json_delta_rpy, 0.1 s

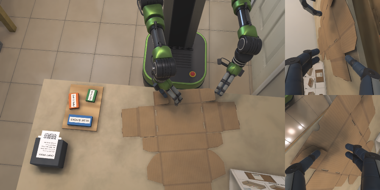R 612 -50 48, 30 41 -86, 51 69 51, 63, tips 0 -40 146, 12 41 146, -12 41 146. L 565 166 65, 78 -44 -45, -39 22 -89, 65, tips 0 41 146, 12 -41 146, -12 -41 146. Base. Camera 1063 -115 1193, -37 -5 -93, -10 99 -2

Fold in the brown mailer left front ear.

{"right": {"grip": 0.68}, "left": {"position": {"x": 0.3, "y": -3.1, "z": -0.5}}}
